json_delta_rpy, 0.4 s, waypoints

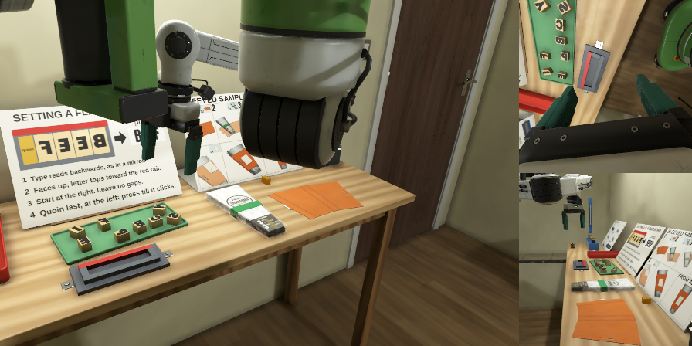R 647 -86 250, 7 8 -99, -99 -13 -8, 94. Base. Camera 109 411 539, 50 -77 -39, -82 -56 6

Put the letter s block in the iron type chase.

{"arm": {"position": {"x": 42.6, "y": -42.4, "z": -51.1}, "rotation": {"roll": -11.4, "pitch": -0.2, "yaw": 4.8}, "grip": 0.47}, "base": {"forward": -0.1, "left": 0.0, "turn_left": 0.0}}
